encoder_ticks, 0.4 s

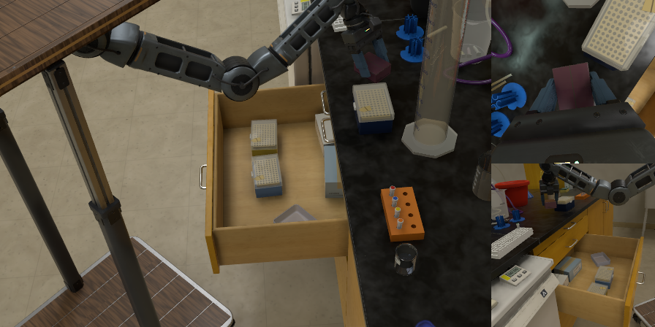R joints 44 53 -21 73 -7 -110 -115, 860 -454 993, -1 -46 -89, -99 11 -5, 63. Torso joints 366. Camera -342 -1262 2118, 46 53 -72, 69 -72 -9
2550,2653,1806,2876,1964,791,738,63,366

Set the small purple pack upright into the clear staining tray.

2596,2596,1769,3009,2017,833,578,61,366
